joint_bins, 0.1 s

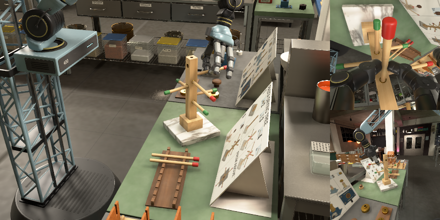R joints -10 44 7 84 -32 74 79, 756 56 268, -16 -49 -86, 69 -67 25, 6, tips 0 -17 175, 30 94 176, 0 13 177, -30 94 177. Torso joints 586. Camera 1030 -1271 872, -29 81 -50, 95 32 -2

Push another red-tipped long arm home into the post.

128 128 128 128 128 128 128 0 128 126 129 128 128 128 128 132 130 128 128 128 128
